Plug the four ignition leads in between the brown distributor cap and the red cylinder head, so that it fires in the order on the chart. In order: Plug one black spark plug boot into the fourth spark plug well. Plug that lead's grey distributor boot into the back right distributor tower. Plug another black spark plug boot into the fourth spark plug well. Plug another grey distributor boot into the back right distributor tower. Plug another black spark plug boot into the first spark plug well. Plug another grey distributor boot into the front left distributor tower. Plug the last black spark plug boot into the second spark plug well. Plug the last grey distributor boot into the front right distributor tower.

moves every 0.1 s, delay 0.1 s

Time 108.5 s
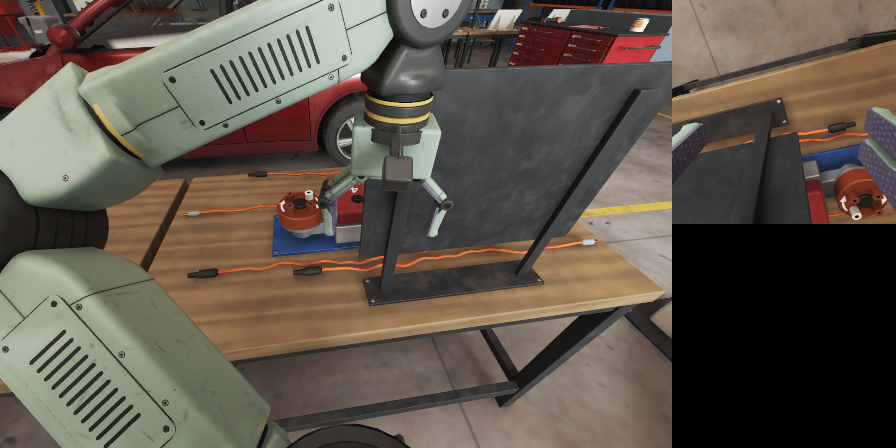C541 R518559320500600500401500511120e440532290

hold
B498501505
B492505518
B485509536
B478512551
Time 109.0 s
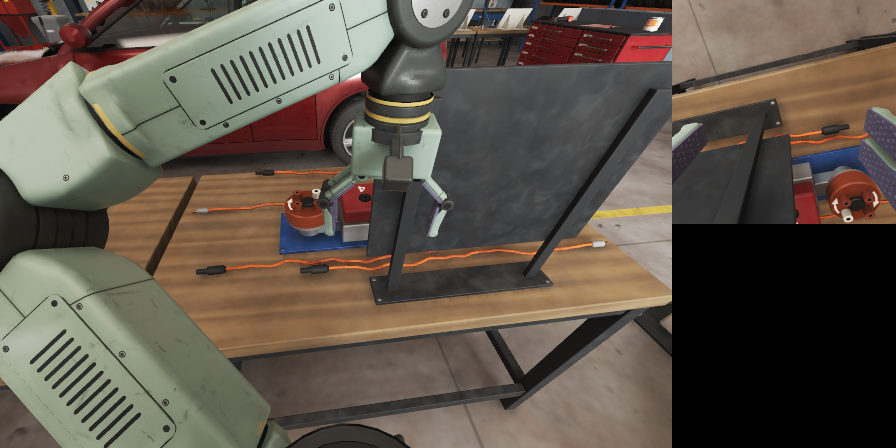C541 R518559320500600500401500511120e439531290

B474514559
B473514563
B475513559
B479511548
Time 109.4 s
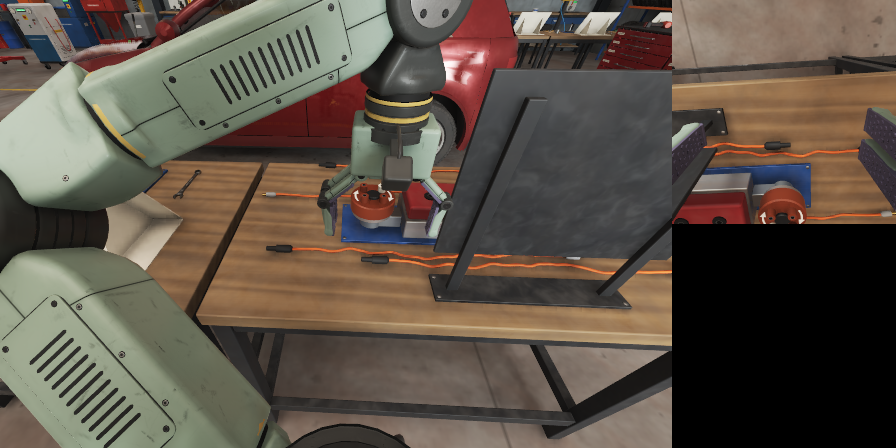C541 R518559320500600500401500511120e440532290

B486508534
B494504516
B500502506
B504503507
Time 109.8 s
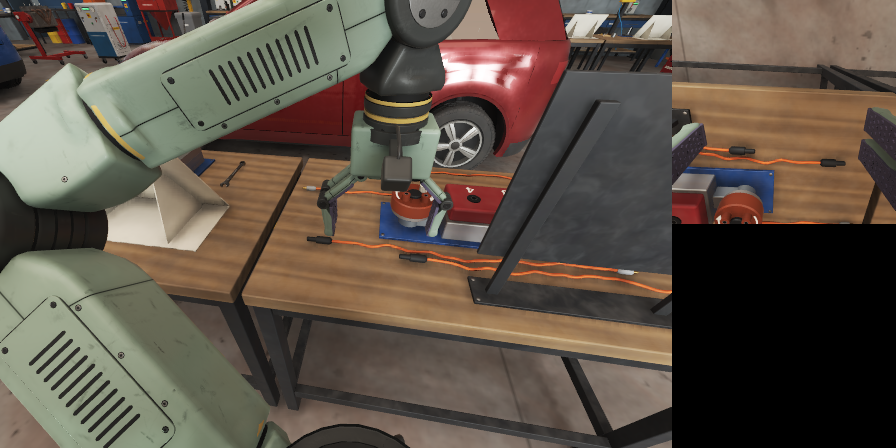C541 R518559320500600500401500511120e439532290

B507506514
B509509522
B512513529
B514516536
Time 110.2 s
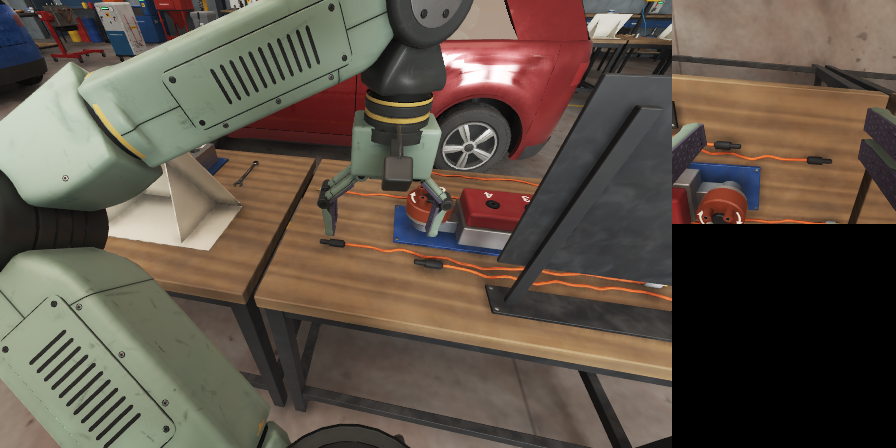C541 R518559320500600500401500511120e439532290

B516518541
B518521548
B520523553
B523525558
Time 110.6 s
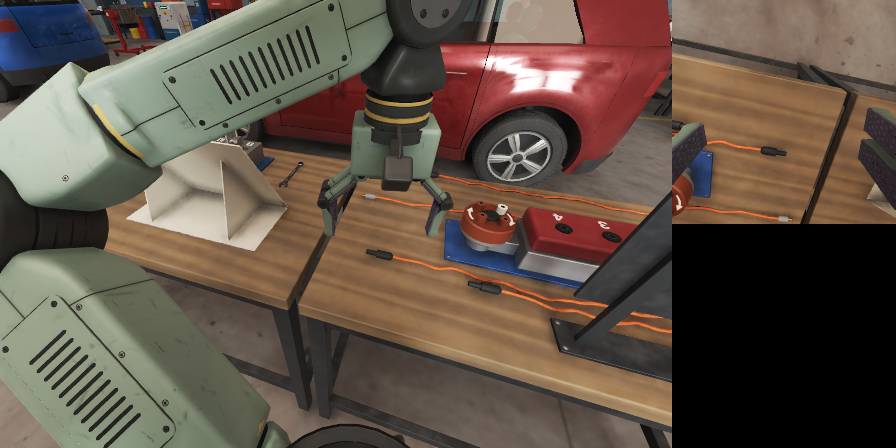C541 R518559320500600500401500511120e440532290

B525528564
B526530567
B527532571
B528533573
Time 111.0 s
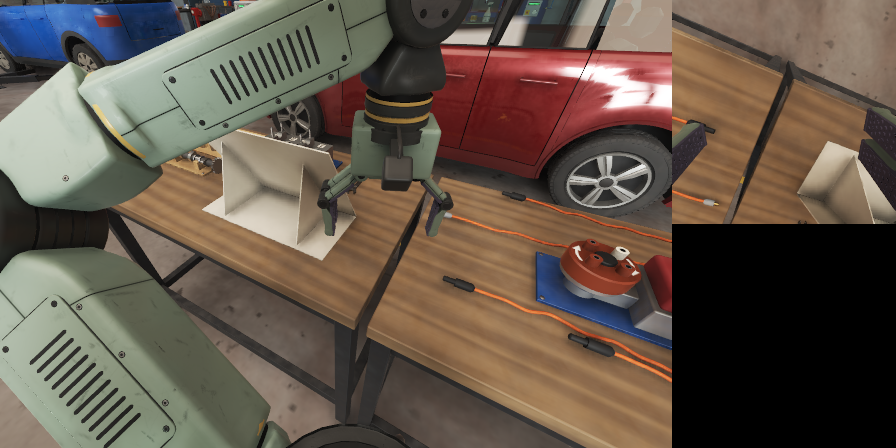C541 R518559320500600500401500511120e440532290

B529534576
B530535580
B531536580
B532537583
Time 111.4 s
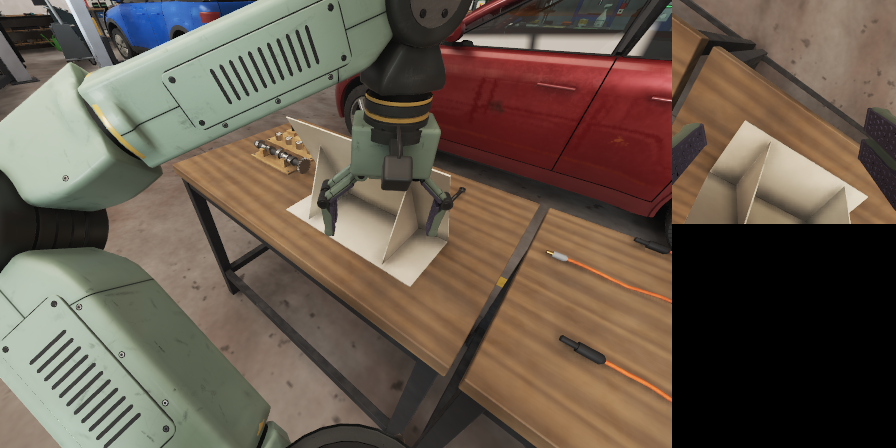C541 R518559320500600500401500511120e439532290

B531537583
B531537583
B531536581
B531536581
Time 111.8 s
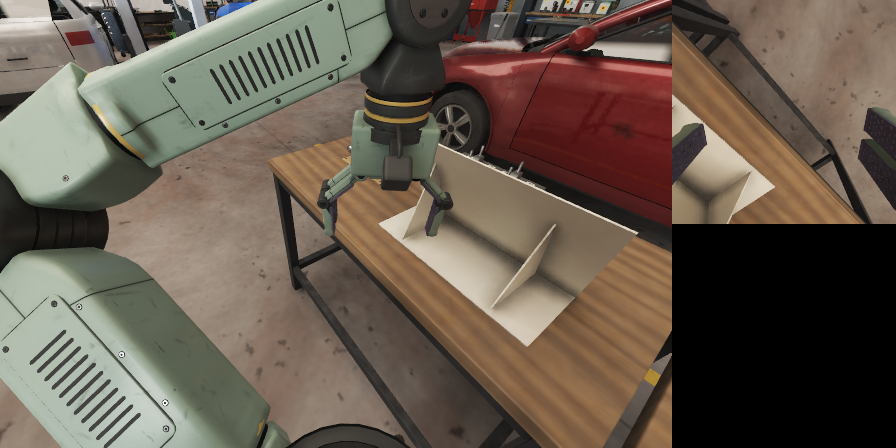C541 R518559320500600500401500511120e440532290

B531536580
B530535578
B529534575
B527531570
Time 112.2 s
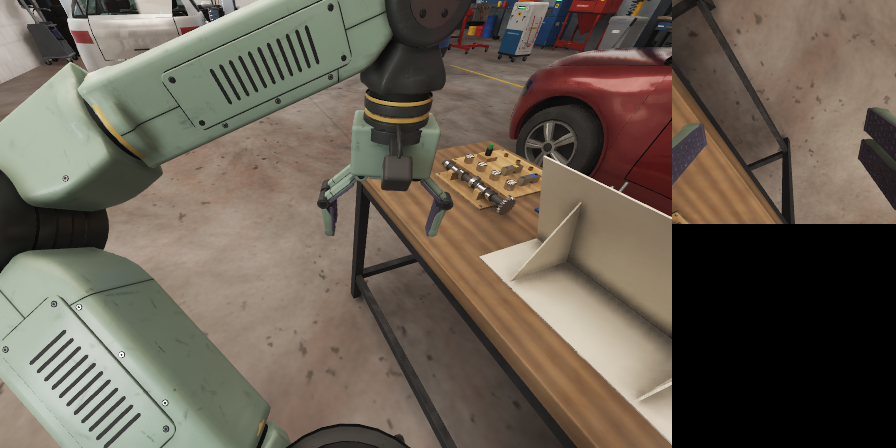C541 R518559320500600500401500511120e440532290

B525529565
B523527562
B522525558
B520522551
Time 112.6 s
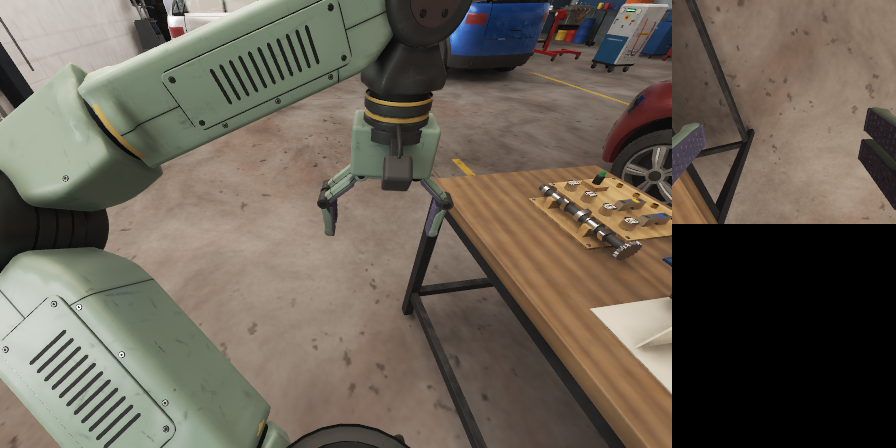C541 R518559320500600500401500511120e440532290

B519520547
B516517540
B513515534
B511512527
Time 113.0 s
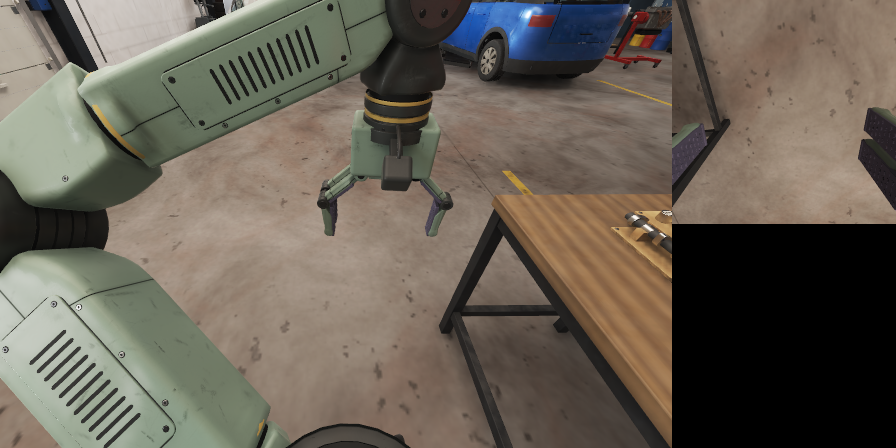C541 R518559320500600500401500511120e440532290

B508508520
B506505513
B503503506
hold
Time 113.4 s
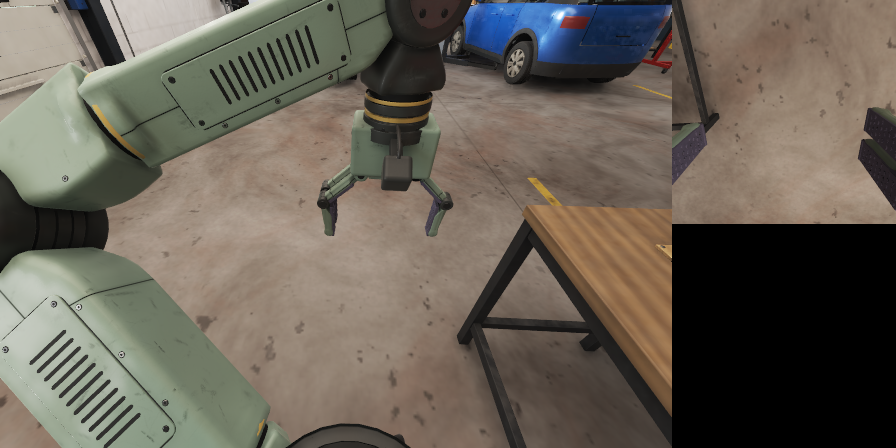C541 R518559320500600500401500511120e440532290

hold
hold
hold
B504500500
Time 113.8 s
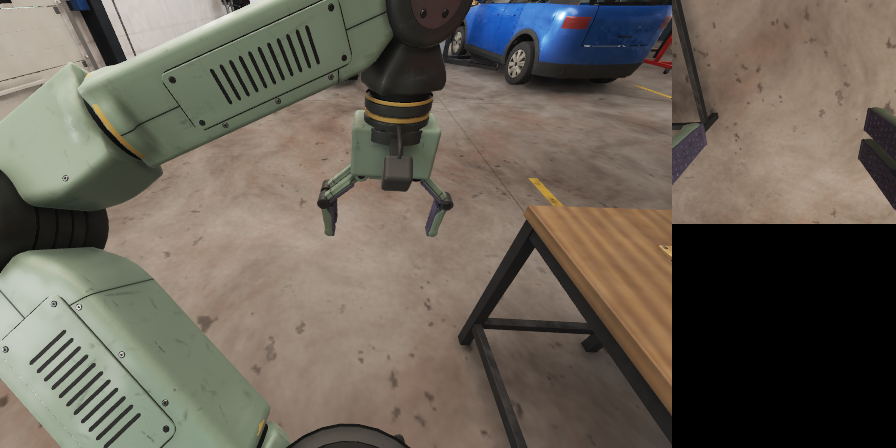C541 R518559320500600500401500511120e440532290

B509500500
B515500500
B520500500
B525500501
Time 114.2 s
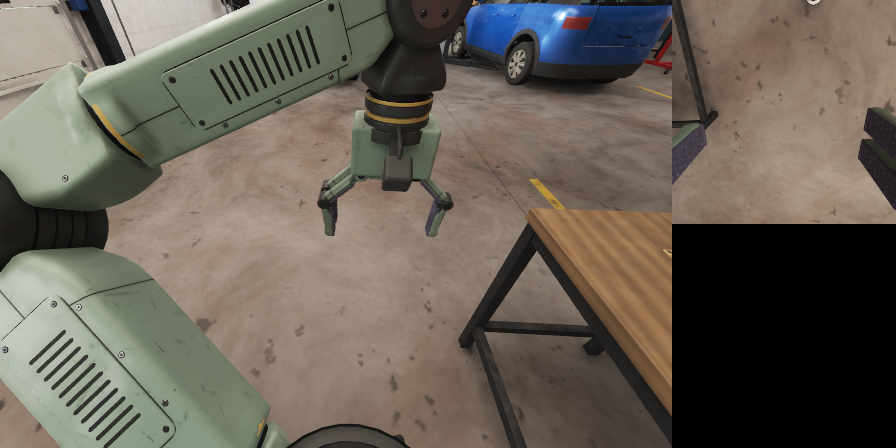C541 R518559320500600500401500511120e440532290

B530500501
B536500500
B541500500
B545499500
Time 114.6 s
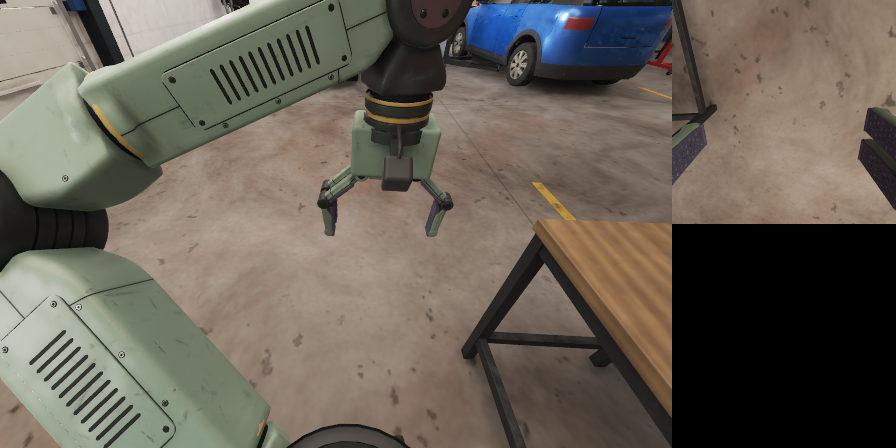C541 R518559320500600500401500511120e440532290

B549499500
B554500500
B557500501
B560500501
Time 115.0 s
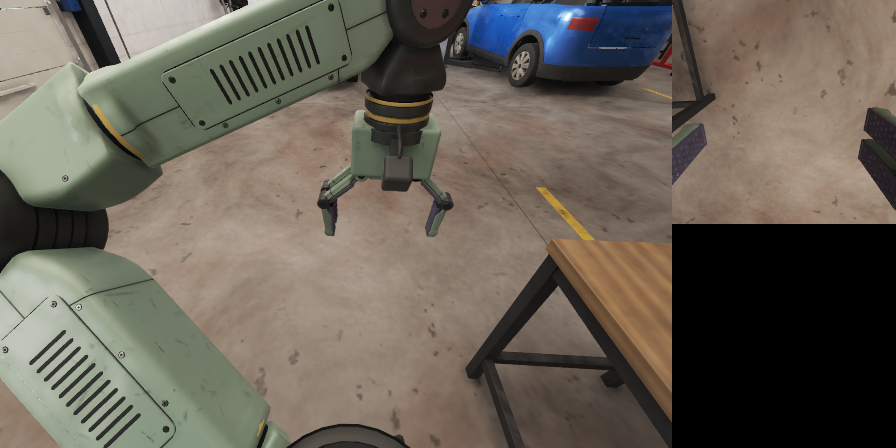C541 R518559320500600500401500511120e440532290

B564499500
B567499500
B570499501
B570500501
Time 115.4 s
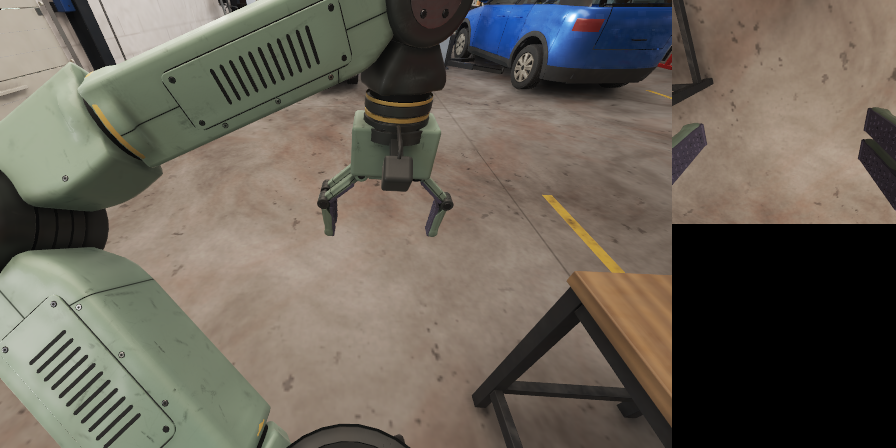C541 R518559320500600500401500511120e440532290

B572500500
B574499500
B575499501
B577499501
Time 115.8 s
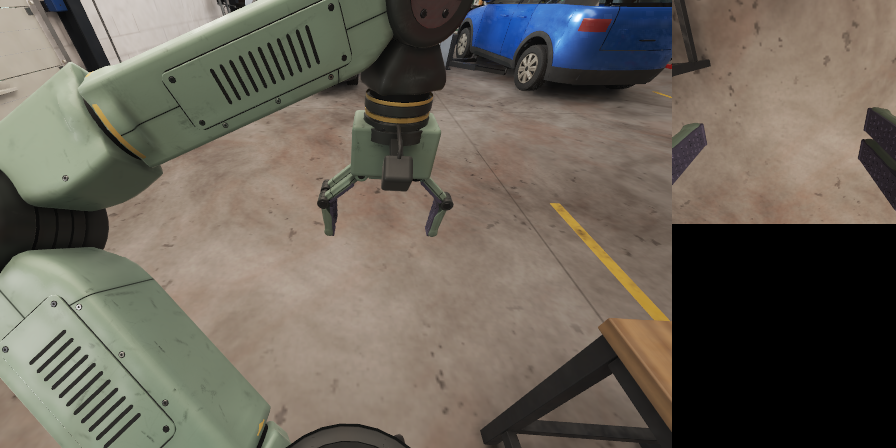C541 R518559320500600500401500511120e440532290

B576500500
B574500500
B573500500
B573499501
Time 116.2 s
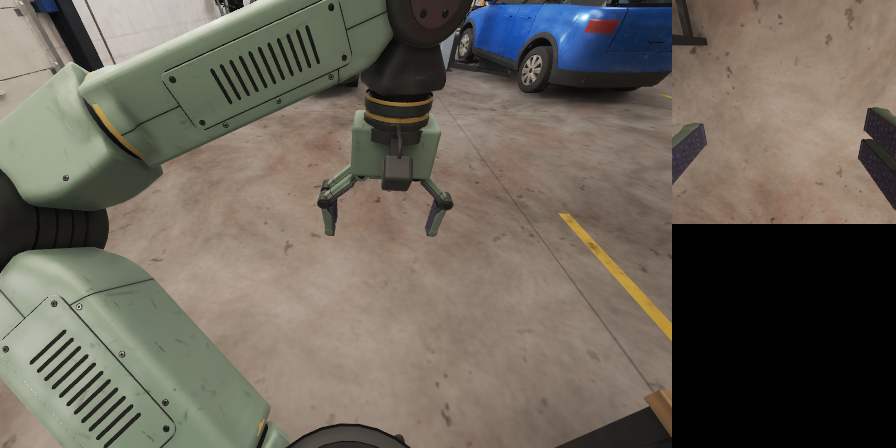C541 R518559320500600500401500511120e440532290

B571499501
B569499501
B567500500
B564500500
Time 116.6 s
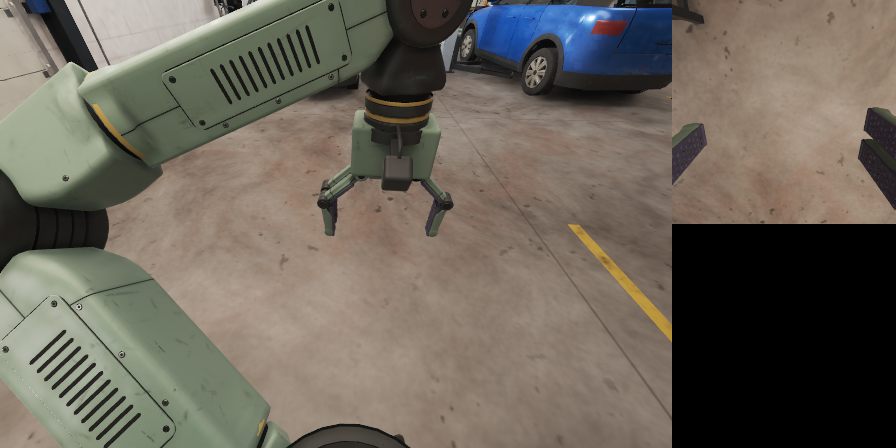C541 R518559320500600500401500511120e440532290

B561500500
B557499501
B553499500
B549499500
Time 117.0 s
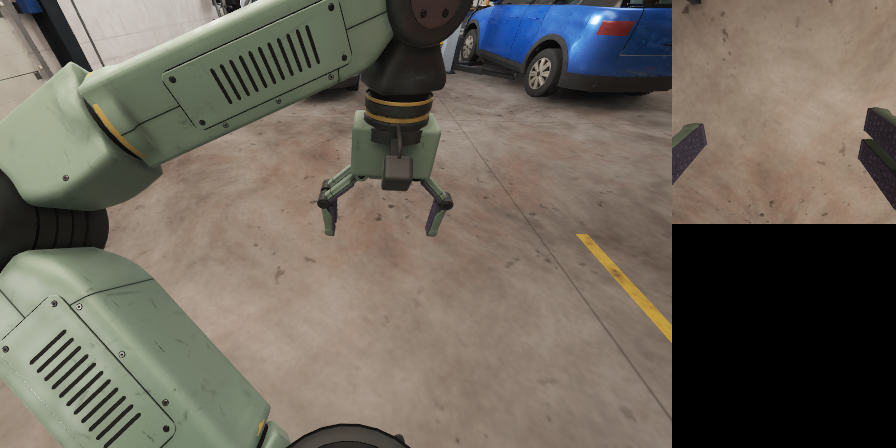C541 R518559320500600500401500511120e440532290

B546500500
B540500501
B536500500
B531500500
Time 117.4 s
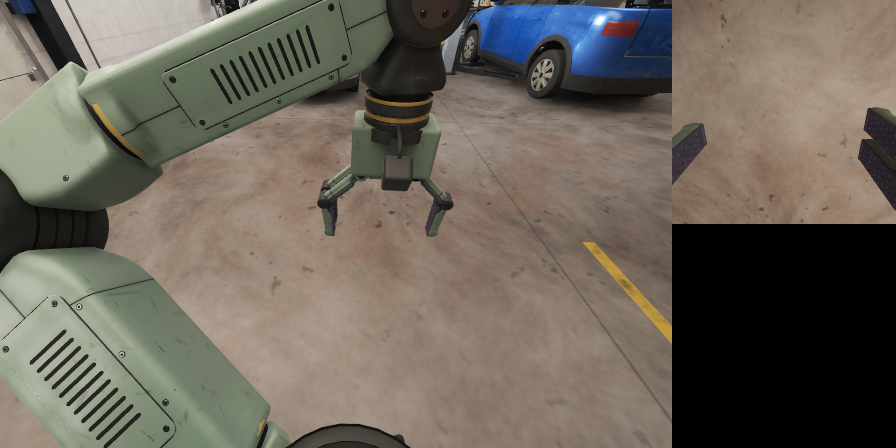C541 R518559320500600500401500511120e440532290

B526500500
B520500500
B514500500
B509500500
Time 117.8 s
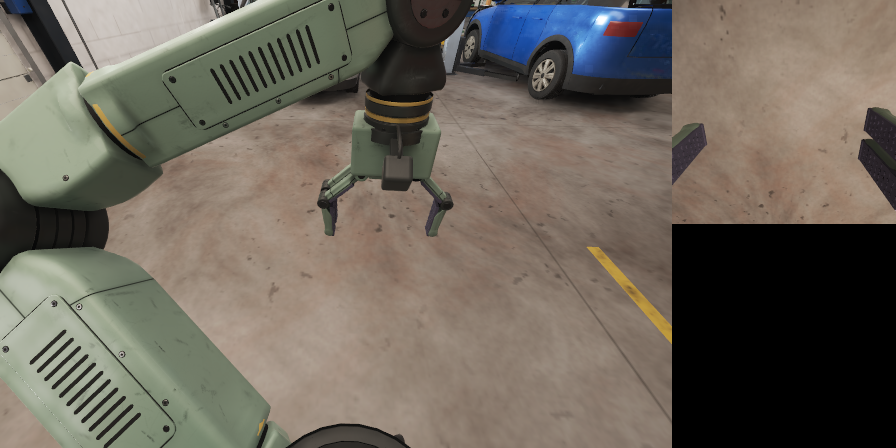C541 R518559320500600500401500511120e440532290

hold
B504500497
B508500492
B514500486
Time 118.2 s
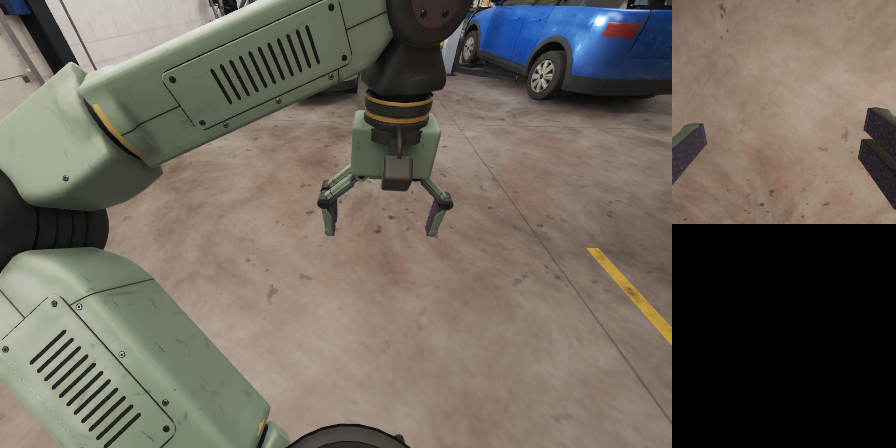C540 R518559320500600500401500511120e440532290

B520500480
B526499474
B531499468
B536499462
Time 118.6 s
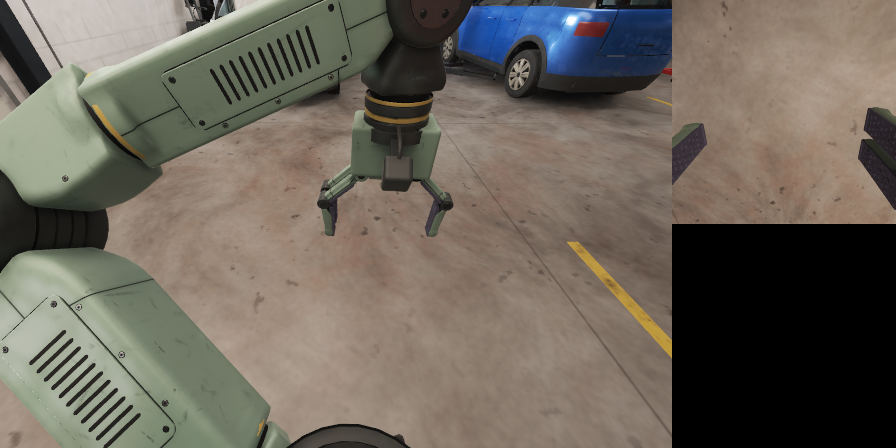C541 R518559320500600500401500511120e440532290

B541499457
B546499453
B551498447
B554498444
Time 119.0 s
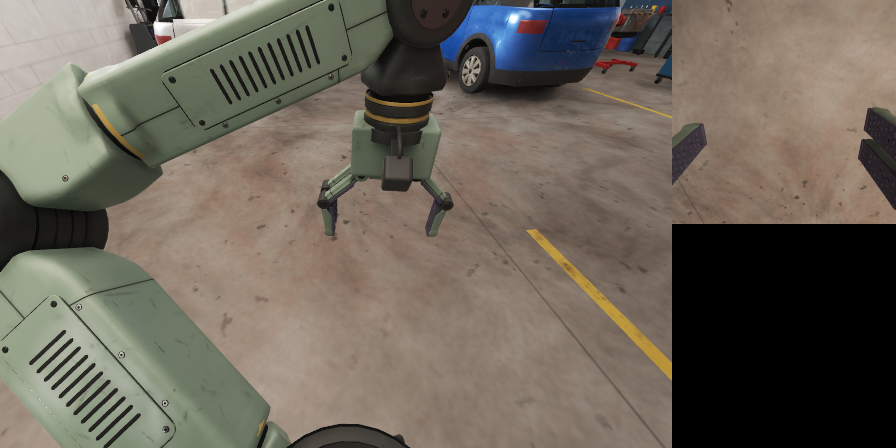C541 R518559320500600500401500511120e440532290

B557498440
B560497436
B564497433
B567496430
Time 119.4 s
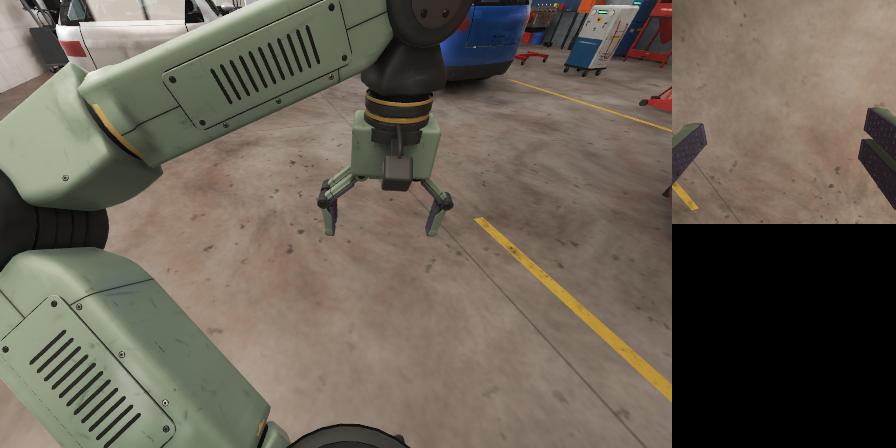C541 R518559320500600500401500511120e440532290

B569496428
B570496426
B574496423
B575496422
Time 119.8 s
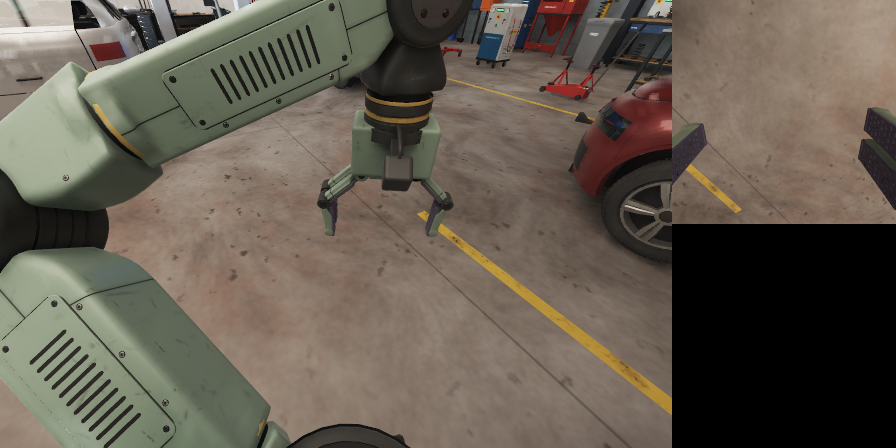C541 R518559320500600500401500511120e440532290

B574496423
B575495421
B573495423
B574496423
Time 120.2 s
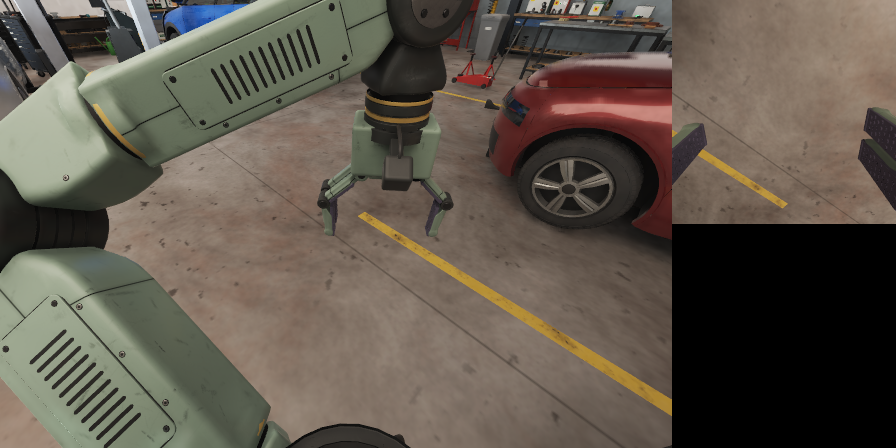C541 R518559320500600500401500511120e440532290

B574496423
B572496425
B569496428
B565497431
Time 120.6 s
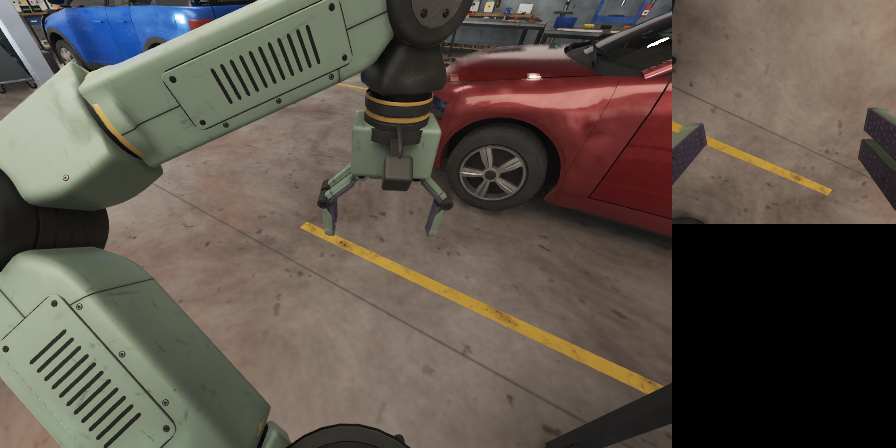C541 R518559320500600500401500511120e440532290

B562497434
B560497437
B557498441
B552498446
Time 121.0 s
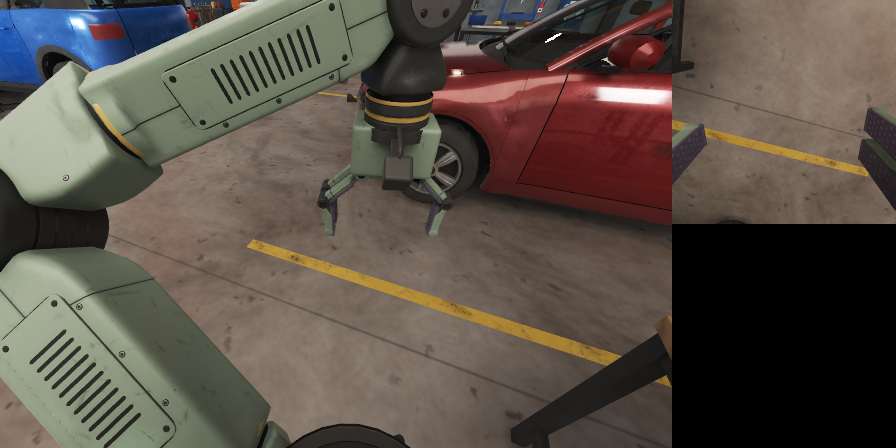C541 R518559320500600500401500511120e440532290

B547498451
B543499455
B538499460
B533500465
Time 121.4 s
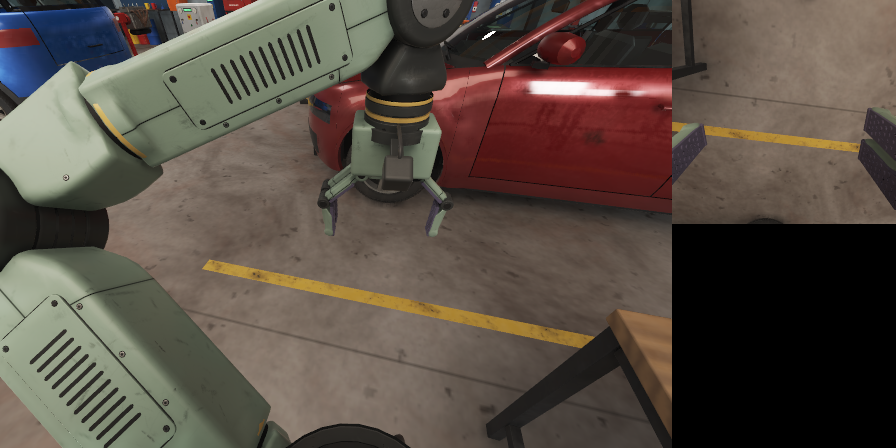C541 R518559320500600500401500511120e440532290

B528500471
B523500476
B517500483
B511500488
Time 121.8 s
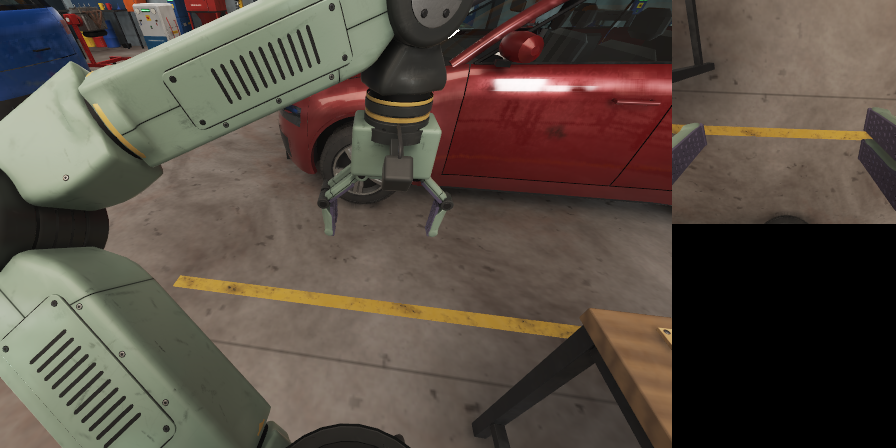C541 R518559320500600500401500511120e440532290

B505500494
B505501496
B511503492
B521505483
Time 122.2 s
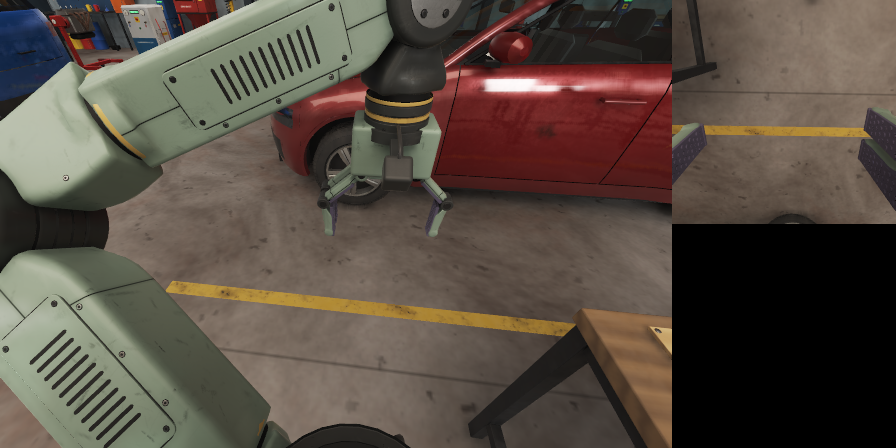C540 R518559320500600500401500511120e440532290

B532506474
B542508467
B550510461
B556511455
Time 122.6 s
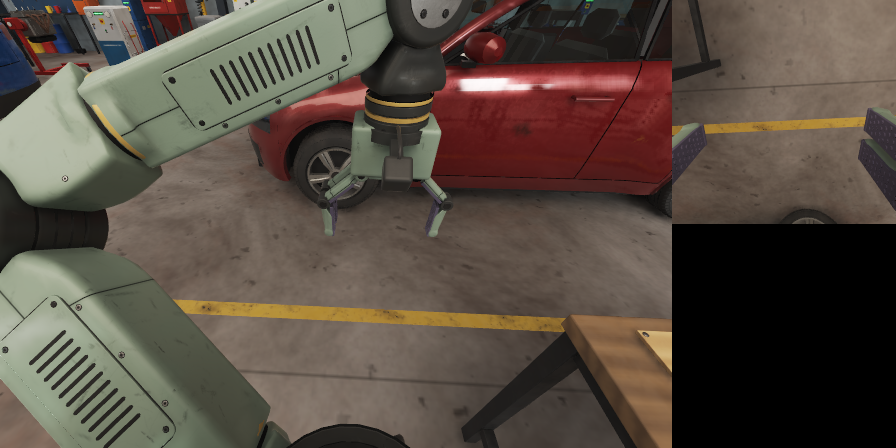C541 R518559320500600500401500511120e440532290

B561511451
B566512448
B567513447
B567512447
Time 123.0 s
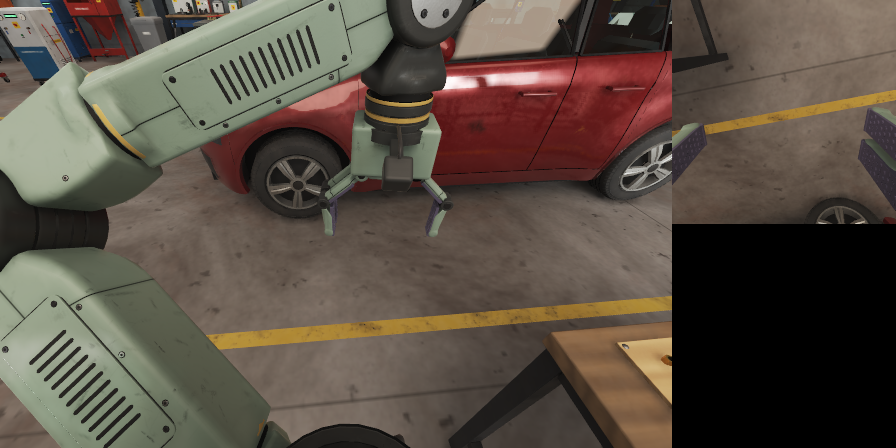C541 R518559320500600500401500511120e440532290

B566512447
B563511449
B557511455
B552510459
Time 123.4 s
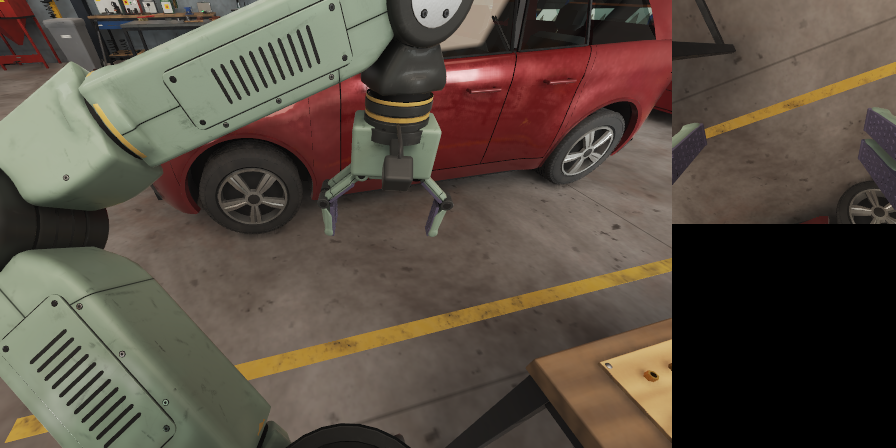C541 R518559320500600500401500511120e440532290

B545509464
B535507471
B526506479
B516504487
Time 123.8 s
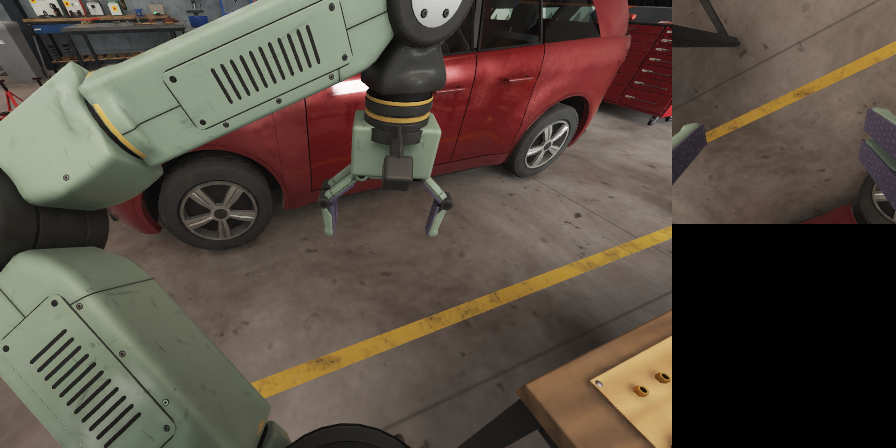C541 R518559320500600500401500511120e440532290

hold
hold
B500500500
B503501499
